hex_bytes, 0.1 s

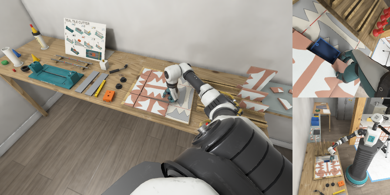R 133 674 559, -47 87 16, 82 50 -29, 27, tips 15 27 124, 25 70 124, 7 68 124, -10 40 65, -22 40 58. Base. Head -40 50. Camera 706, 0 77 64, 100 0 0

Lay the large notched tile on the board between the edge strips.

8088047FF7A181980F9EF7FF7E17FF80082A7FE7FA8277FB800800800800800800800800800800800
